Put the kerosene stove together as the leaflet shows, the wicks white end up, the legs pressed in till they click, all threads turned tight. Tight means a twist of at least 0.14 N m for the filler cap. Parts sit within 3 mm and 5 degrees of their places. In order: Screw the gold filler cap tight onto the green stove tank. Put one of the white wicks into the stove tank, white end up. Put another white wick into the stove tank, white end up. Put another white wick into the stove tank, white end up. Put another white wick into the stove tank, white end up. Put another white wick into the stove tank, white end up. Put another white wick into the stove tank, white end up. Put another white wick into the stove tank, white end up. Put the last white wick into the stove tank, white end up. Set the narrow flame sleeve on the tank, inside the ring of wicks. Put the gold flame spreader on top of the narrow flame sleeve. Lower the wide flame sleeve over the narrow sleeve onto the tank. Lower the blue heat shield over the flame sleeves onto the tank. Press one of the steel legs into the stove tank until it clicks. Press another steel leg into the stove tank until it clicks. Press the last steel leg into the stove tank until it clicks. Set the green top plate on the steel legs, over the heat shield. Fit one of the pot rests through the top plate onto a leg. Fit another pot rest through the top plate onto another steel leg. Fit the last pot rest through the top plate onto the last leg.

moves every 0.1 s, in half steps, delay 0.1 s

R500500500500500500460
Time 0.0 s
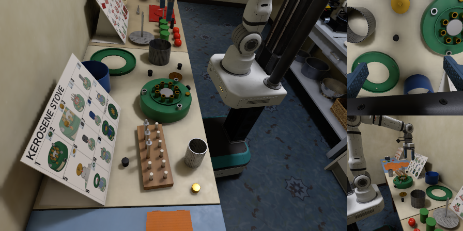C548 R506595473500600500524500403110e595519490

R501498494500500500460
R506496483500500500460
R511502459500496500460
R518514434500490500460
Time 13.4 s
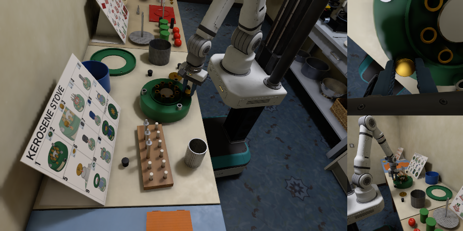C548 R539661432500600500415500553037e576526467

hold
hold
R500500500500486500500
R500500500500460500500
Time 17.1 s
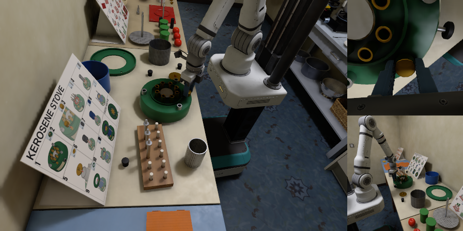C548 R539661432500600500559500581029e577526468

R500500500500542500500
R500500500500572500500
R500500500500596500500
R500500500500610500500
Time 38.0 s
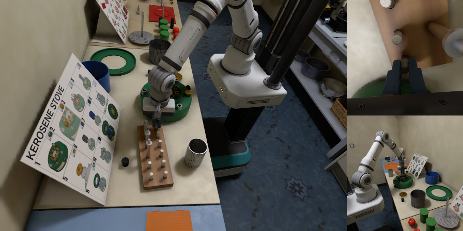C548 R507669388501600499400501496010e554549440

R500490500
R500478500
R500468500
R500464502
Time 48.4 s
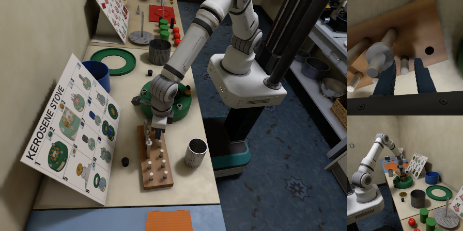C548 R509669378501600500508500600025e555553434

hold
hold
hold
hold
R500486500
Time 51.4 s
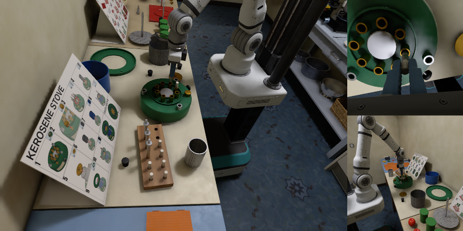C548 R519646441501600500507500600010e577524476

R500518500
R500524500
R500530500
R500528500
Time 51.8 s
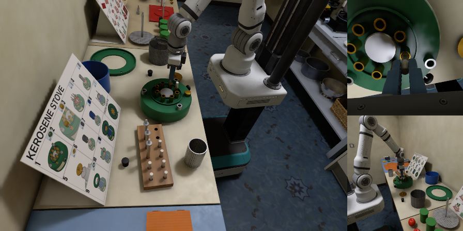C548 R519650441501600500507500600010e574525475

R502522500
R502512500
hold
hold
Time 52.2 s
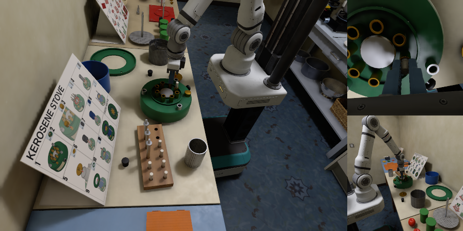C548 R519654441500600500507500600010e571526473

R500500500500500500512
hold
hold
hold
hold
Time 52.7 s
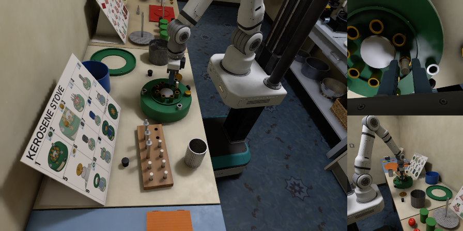C548 R519654441500600500507500600022e571526473

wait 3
R500488500
R500476500
R500466500
R500464498500500500504
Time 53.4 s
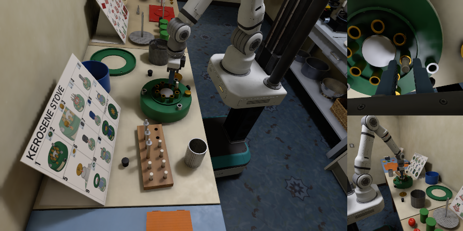C548 R519652441500600500507500600022e573526474

R498460481
R497458458
R492470423500496498500
R488486393500490498500
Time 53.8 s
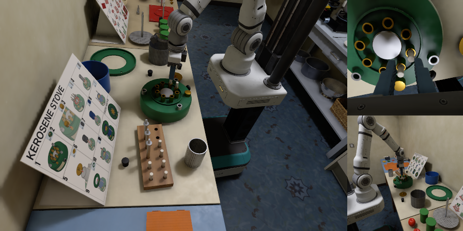C548 R519644437500600500507500600026e577524475

R485502376500488500500
R487510370498488500500
R489516369498486500500
R487518368498486500500
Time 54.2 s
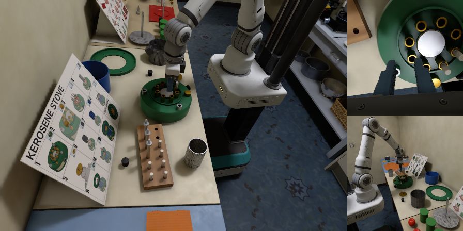C548 R516643413501600500500500600026e571529463

R487518368498486500500
R487520370498488500500
R488526381498488500500
R490532394498490502500
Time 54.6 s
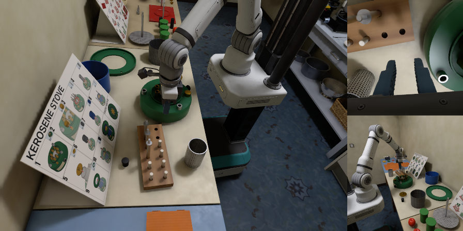C548 R513647383501600500489500599026e562542442

R492538421498494502500
R493542445
R496538472
R498526489
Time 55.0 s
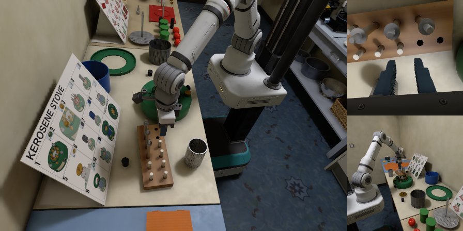C548 R512655368501600500485500599026e559551433

R500512498500500500500
R500504500
hold
hold
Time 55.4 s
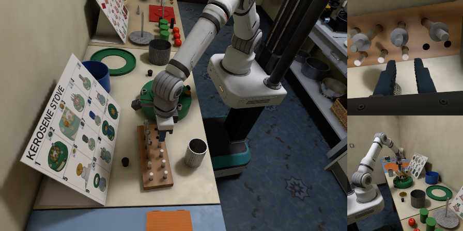C548 R512657367501600500485500599026e559552432

R500512500
R500526500
R502542500
R502546500
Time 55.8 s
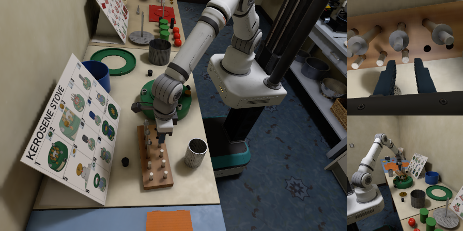C548 R512662367501600500485500599026e558554431

R502542502
R500528502
R500514502
hold
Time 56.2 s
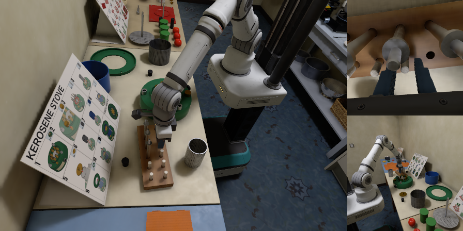C548 R512669368501600500485500599026e556557429

hold
R500498500500500500474
hold
hold
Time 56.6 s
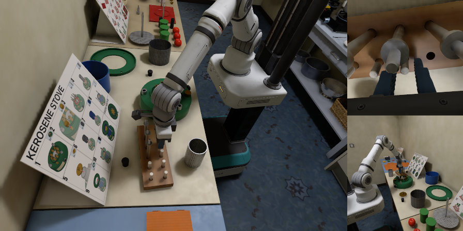C548 R512669368501600500485500599021e556557429

hold
hold
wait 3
R500488500
R500474500
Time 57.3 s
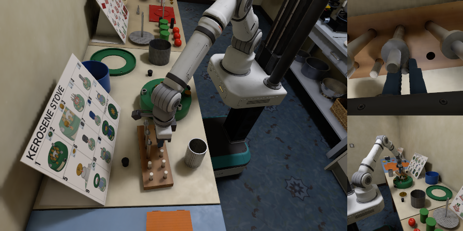C548 R512669368501600500485500599010e556557429

R500464500
R502462502
R505452515
R509444535500504500500
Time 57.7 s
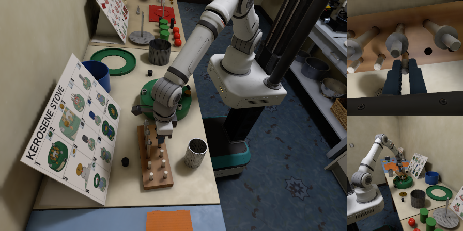C548 R512662368501600500485500599010e558554431

R517436567500524500500
R522438597500546500500
R529444616500560500500
R531452623500566500500
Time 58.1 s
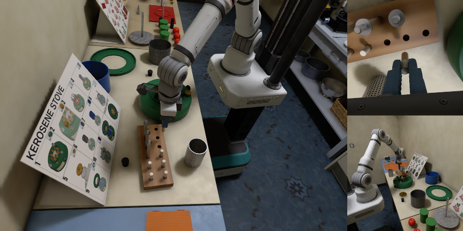C548 R515649383500600499507501600010e565538447

R531456625502568498500
R531458625502568498500
R530464621502564498500
R528476610502556498500
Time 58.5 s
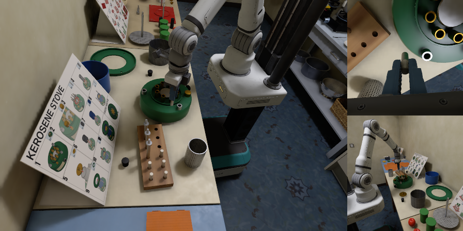C548 R521641406500600499547501588010e573529461

R520496588502538498500
R515516566502518500500
R508524539502506500500
R505522517
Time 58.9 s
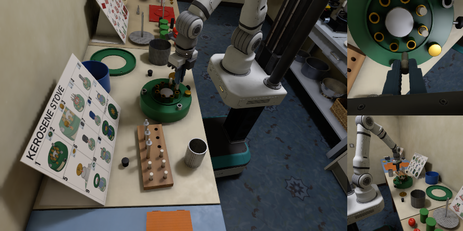C548 R526640426500600500570500571010e580524473

R501514504
hold
hold
hold
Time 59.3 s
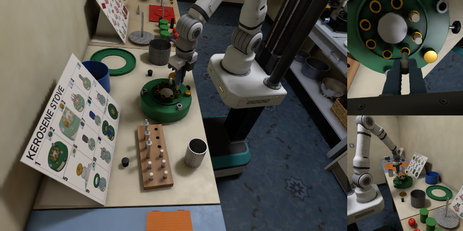C548 R526643427501600500570500571010e580524472

R500508500
R502516500
R502518500
R500516498
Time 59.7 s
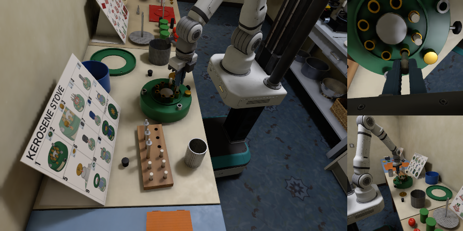C548 R526645427501600500570500571010e578524471

R500516500
R500520500
R500524500
R500530500
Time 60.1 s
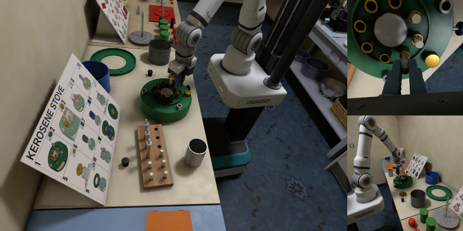C548 R526649427501600500570500571010e577525470

R500528500
R500522500
hold
hold
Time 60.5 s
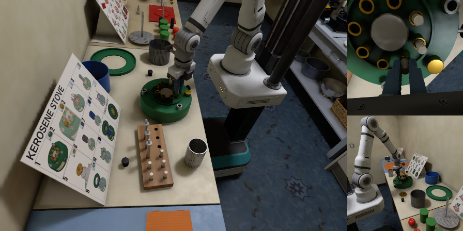C548 R526654427501600500570500571010e574527467

hold
R502500500500500500512
hold
R500500500
hold
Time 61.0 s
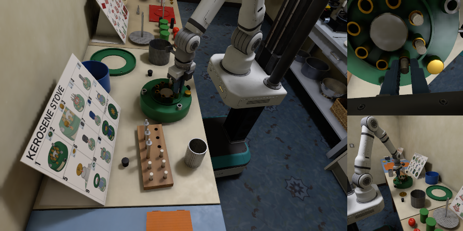C548 R526654427501600500570500571019e573527467

hold
hold
R500488500
R500476500
R500468500
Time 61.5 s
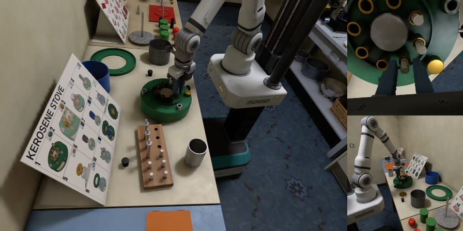C548 R526653427501600500570500571022e575526468

R500464498500500500504
R497460485
R493458464
R486470430500494500500
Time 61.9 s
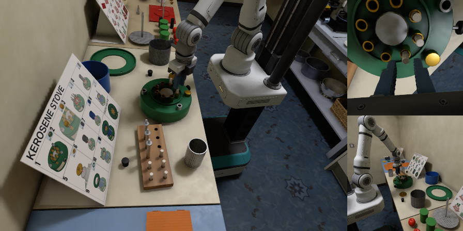C548 R526645425500600500570500571026e578525470

R480484400500488500500
R478502383500486500500
R477510377498484500500
R477516375498484500500
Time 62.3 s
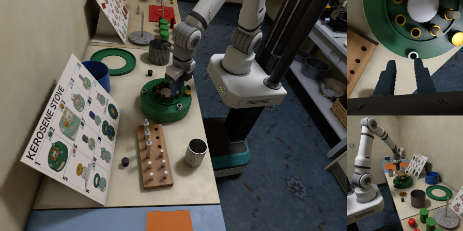C548 R522642404500600500564499576026e572531457

R476518372498482500500
R476520372500482500500
R477520377500484500500
R479526387498486500500
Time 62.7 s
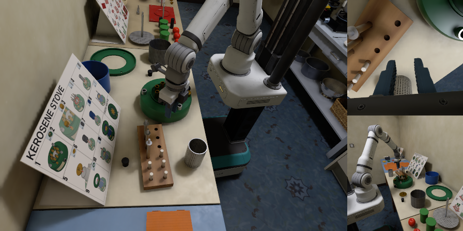C548 R517646378501600501554499584026e564543440

R482532400498488500500
R485540425498492502500
R490542449
R495534476
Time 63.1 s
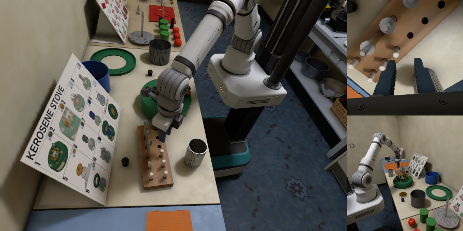C548 R514652360501600501548499588026e561553430

R498524491
R498512498
hold
hold
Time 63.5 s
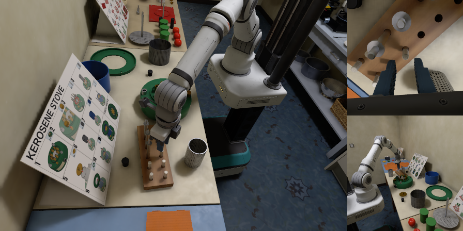C548 R514657357501600500548500588026e559557426

hold
hold
R502512502
R502526502
R502542500
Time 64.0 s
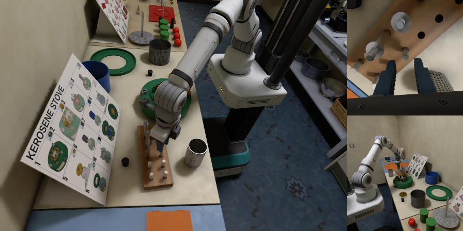C548 R514660357501600500548500588026e559558426

R500548500
R502544500
R502530502
R500514500
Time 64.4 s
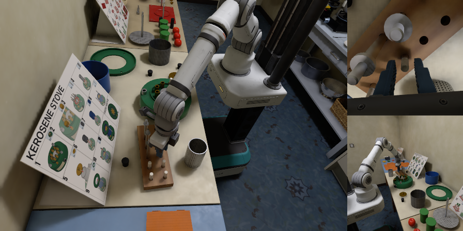C548 R514668357501600500548500588026e557562424

R500504500
hold
R502498500500500498474
hold
hold
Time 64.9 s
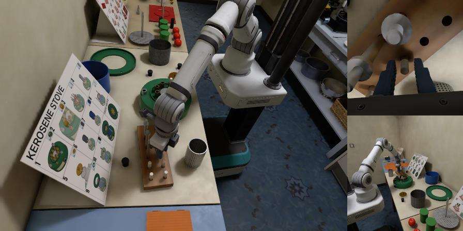C548 R514669357501600500548500588023e557562423

hold
hold
hold
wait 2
R500488500
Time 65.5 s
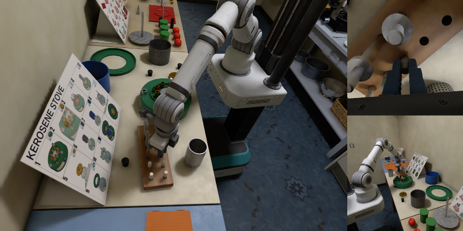C548 R514669357501600500548499588010e557562423

R500476500
R498466500
R499464504
R499456514
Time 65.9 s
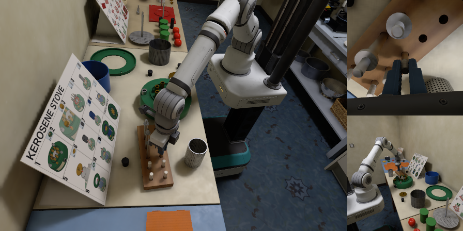C548 R514663357501600500548499588010e558560425

R500448531
R497444561500502500500
R495446591500504500500
R494454613500504500500
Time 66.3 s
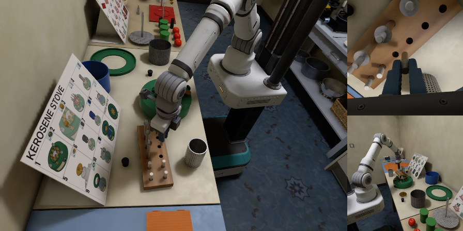C548 R513652369501600499549500587010e561549435

R494462623502506500500
R496468626502506500500
R496468626502506500500
R495468628502506500500
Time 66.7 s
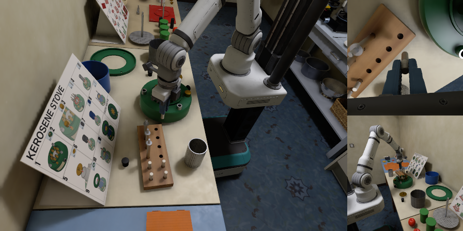C548 R512645395501600499553500585010e565536452

R495468628502508498500
R495470628502508498500
R494472625502506500500
R494478617500506500500
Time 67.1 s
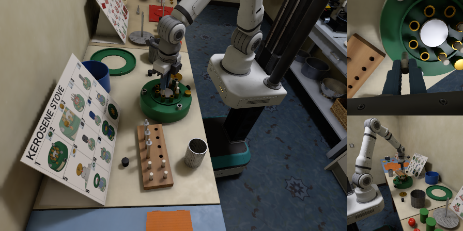C548 R511640418501600499557500582010e569529464

R496490605
R497508583502502500500
R497522561
R497526534
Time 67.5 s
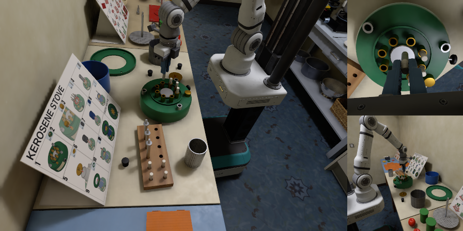C548 R510640439501600499559500581010e574525475

R499522514
R500512502
hold
R500500500
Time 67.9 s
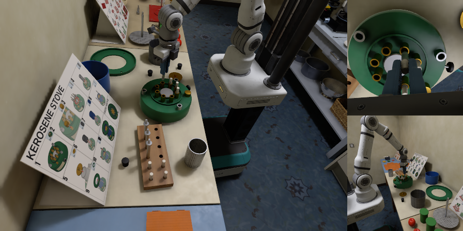C548 R510643440501600500559500581010e573525475

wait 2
R500508500
R500516498
R500520498
R500518498
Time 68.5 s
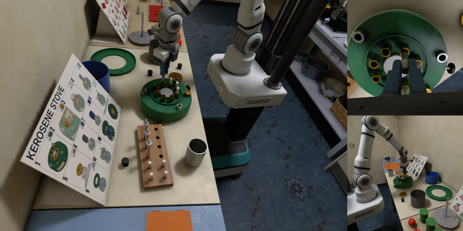C548 R510645440501600500559500581010e571526474

R500516500
R500518500
R500526500
R500530500
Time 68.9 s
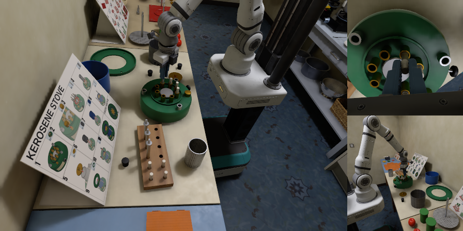C548 R510649440501600500559500581010e569527473

R500528500
R500522500
hold
hold
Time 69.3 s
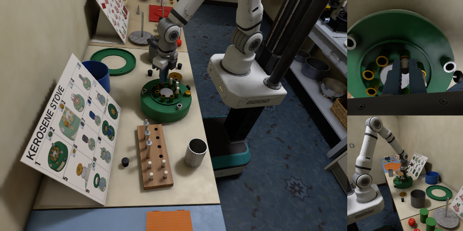C548 R510654440501600500559500581010e566529471

hold
R502500500500500500512
hold
hold
R500500500
